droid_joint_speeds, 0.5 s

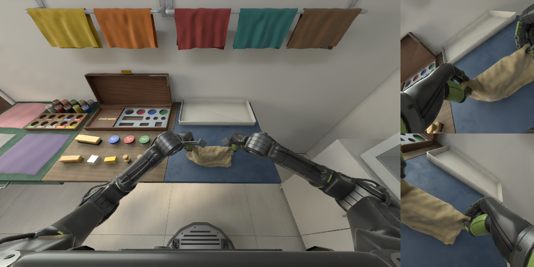R joints 39 45 -57 119 27 -74 65, 467 -149 868, 2 14 -99, 100 -1 2, 0, tips 16 44 121, 20 59 125, 4 58 124, -12 55 122, -28 57 109. L joints 30 21 -45 116 14 -87 49, 462 45 883, 3 -15 -99, -99 10 -5, 0, tips 16 -42 122, 21 -58 125, 4 -55 124, -13 -52 121, -27 -54 109. Torso joints 438. Base. Head 0 49. Camera 101 -1 1404, 66 0 -75, 0 -100 0

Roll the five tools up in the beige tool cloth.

[0.07, -0.03, 0.02, -0.07, 0.07, -0.01, -0.05, 1.00, 0.000, 0.000, 0.000, 0.000, 0.000, 0.000, 0.000, 0.000, 0.000, 0.000, 0.000, 0.000, 0.000, 0.000, 0.000, 0.09, -0.01, 0.00, -0.07, 0.07, 0.00, -0.01, 1.00, 0.000, 0.000, 0.000, 0.000, 0.000, 0.000, 0.000, 0.000, 0.000, 0.000, 0.000, 0.000, 0.000, 0.000, 0.000, 0.000, 0.000, 0.000, 0.000, 0.00, 0.00]
